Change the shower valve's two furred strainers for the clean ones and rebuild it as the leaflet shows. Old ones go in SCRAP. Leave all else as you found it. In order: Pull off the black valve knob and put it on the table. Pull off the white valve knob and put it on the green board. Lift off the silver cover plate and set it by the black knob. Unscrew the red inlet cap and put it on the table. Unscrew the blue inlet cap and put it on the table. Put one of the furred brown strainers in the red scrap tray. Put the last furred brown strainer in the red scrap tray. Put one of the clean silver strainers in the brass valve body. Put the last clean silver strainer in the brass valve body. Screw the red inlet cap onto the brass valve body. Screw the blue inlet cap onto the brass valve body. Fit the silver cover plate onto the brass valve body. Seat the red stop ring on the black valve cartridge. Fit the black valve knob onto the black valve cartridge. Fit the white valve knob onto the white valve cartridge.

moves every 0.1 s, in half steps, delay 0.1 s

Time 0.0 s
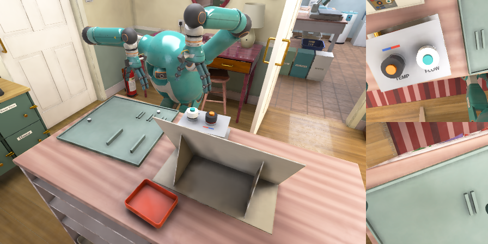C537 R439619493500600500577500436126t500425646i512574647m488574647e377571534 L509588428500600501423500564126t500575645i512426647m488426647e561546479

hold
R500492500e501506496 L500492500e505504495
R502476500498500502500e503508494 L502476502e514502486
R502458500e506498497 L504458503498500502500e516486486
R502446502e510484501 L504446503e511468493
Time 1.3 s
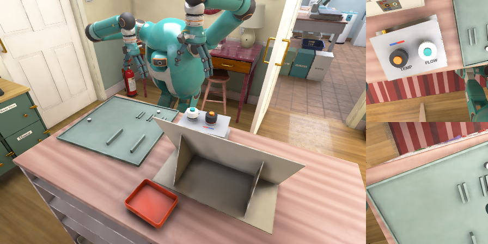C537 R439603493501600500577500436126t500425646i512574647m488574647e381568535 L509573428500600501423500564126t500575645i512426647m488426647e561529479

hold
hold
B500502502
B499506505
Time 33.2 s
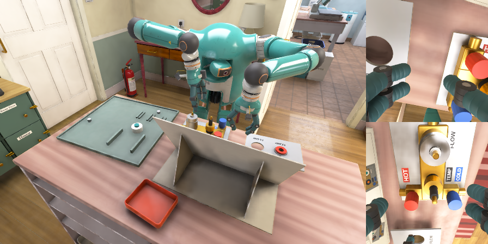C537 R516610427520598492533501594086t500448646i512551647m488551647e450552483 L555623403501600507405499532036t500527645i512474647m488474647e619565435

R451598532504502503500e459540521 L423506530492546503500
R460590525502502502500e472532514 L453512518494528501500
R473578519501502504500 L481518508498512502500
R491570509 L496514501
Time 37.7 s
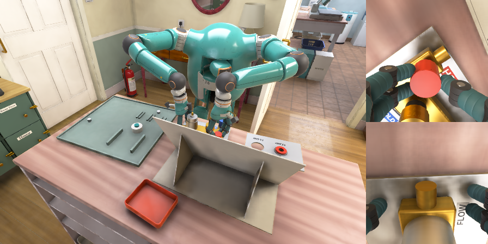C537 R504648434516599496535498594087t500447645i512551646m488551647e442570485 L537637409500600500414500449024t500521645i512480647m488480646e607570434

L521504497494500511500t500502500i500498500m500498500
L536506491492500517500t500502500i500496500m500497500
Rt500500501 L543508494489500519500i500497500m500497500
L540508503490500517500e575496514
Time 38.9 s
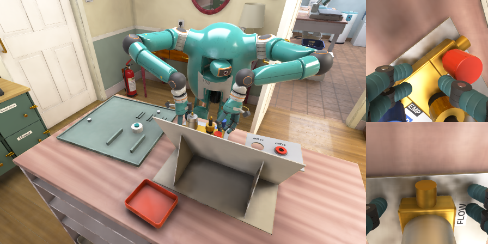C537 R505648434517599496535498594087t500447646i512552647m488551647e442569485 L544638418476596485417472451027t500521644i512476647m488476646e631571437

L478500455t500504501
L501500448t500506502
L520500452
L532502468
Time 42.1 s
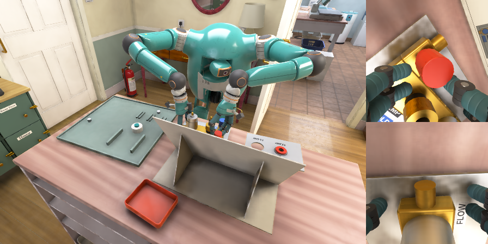C537 R505648435517598496535498594086t500447646i512551646m488551647e442569485 L538637410476596486417472452035t500528646i512475647m488476646e625571435

Ri500496502 L502496484516498474500
L474490497528500453500t500496499
L469490504521502464500t500496499
L488496502508500485500
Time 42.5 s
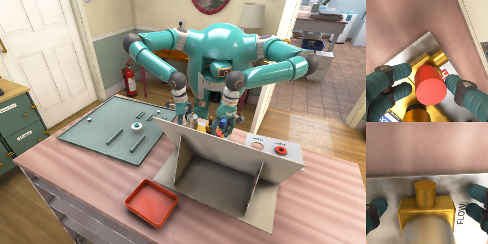C537 R505648434516599496535498594086t500448646i512551646m488551647e442569485 L539636408494600497414493449035t500528646i512475647m488476646e613570434

Rt500500499
Li500501500
hold
hold
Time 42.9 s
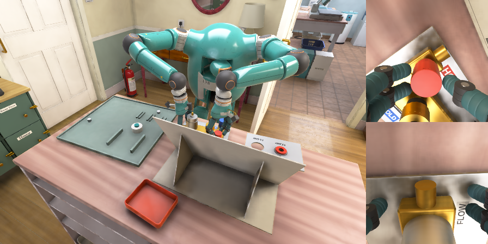C537 R505648434516599496535498594086t500448645i512551646m488551647e442569485 L537635409500600500414500449033t500526645i512475647m488476646e607569434

L498504498
hold
hold
Rt500500501
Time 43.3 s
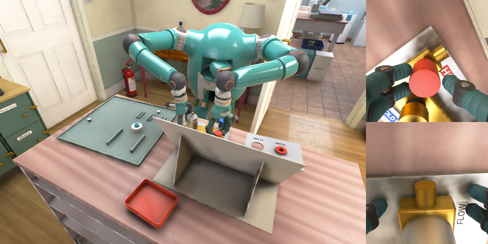C537 R505648434517599496535498594086t500448645i512551646m488551647e442569485 L537635408500600500414500449033t500526645i512476647m488476646e607569434

hold
hold
L500504498t500501500i500499500m500498500
L500506498500508500500
L498506500500544500500
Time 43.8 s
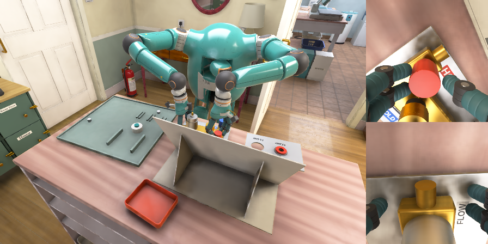C537 R505648434517599496535498594086t500448646i512551646m488551647e442569485 L537636408500600500413500451034t500526645i512475647m488475646e607570434

L498502500500582500500i500499500
L498500500500604500500
L500502500500612500500t500499500i500501500
Ri500495503 L500502500500612500500i500501500m500501500
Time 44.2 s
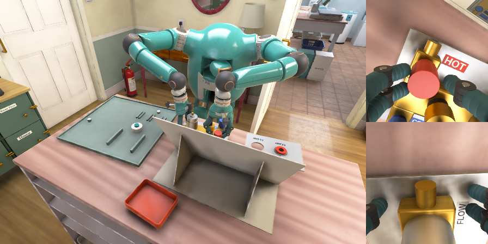C537 R505648434516599496535498594086t500448646i512551646m488551647e442569485 L537636409500600500401500510035t500526645i512475647m488474647e607571434

L500500500500600500500t500496500i500505500m500504500
L500502500500560500500t500489500i500511500m500512500
L500502498500522500500t500496499i500504499m500503499
Lt500493497i500506497m500505498
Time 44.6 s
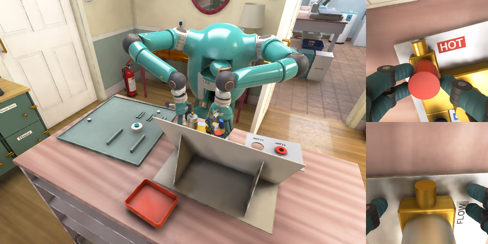C537 R505648434517599496535498594086t500448646i512551647m488551647e442569485 L537636409500600500423500563026t500521646i512478648m488478647e608572434

L498502500t500488494i500510495m500508496
Ri500496501 Lt500487495i500511496m500510497
L498500500500494500500t500486495i500513496m500512496
L498500498500468500500
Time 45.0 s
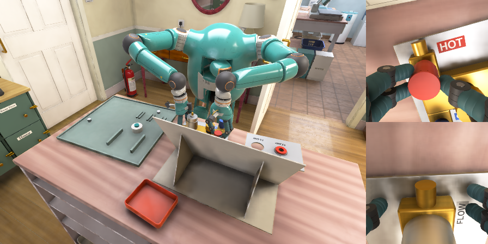C537 R505648434517599496535498594086t500448646i512551647m488551647e442569485 L537636409500600500422500562024t500520644i512479646m488478646e608572434

L498500498500436500500e496490501
L498498498502408500500
L498496498502390500500m500512497
L499498496500382500500
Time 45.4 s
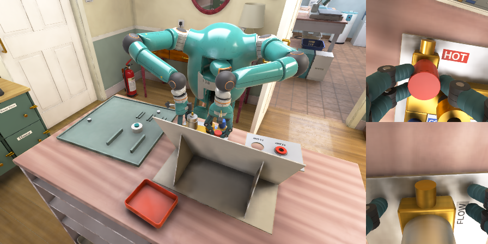C537 R505648434517599496535498594086t500448646i512551647m488551647e442569485 L537636409500600500401500515024t500520644i512479646m488479646e607570434

Rt500500499 L501498494500382500500
L503498494500382500500
L503498496500386500500
L500500498502400500500
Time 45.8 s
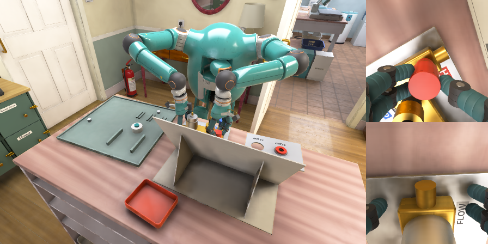C537 R505648434517599496535497594086t500447645i512551647m488551647e442569485 L537635408500600500434500425024t500520645i512479646m488479646e607569434

L500500498502420500500e500486502
L500500498500454500500
Rt500501501 L500500498500484500500
hold
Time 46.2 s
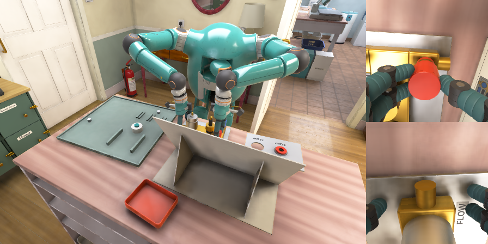C537 R505648435517599497535497594087t500447645i512551646m488551647e442569485 L537635408500600500466500406024t500520645i512479646m488479646e607567434

hold
L500482498
L500462498
L507448495
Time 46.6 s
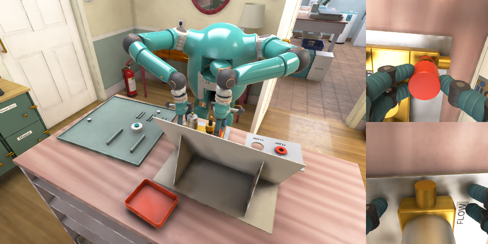C537 R505648434517599496535498594086t500448645i512551646m488551647e442569485 L537632408500600500467500406024t500520645i512479646m488479646e607567434

L519444492
L542460485
L559490480
L563538478
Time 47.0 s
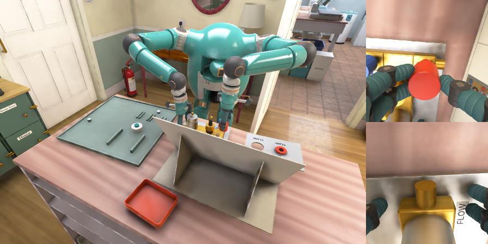C537 R505648434517599496535498594086t500448646i512551646m488551647e442569485 L544622406500600500467500406024t500520645i512479646m488479646e611561435

L553576481
L540588485
L528580490
L515562494
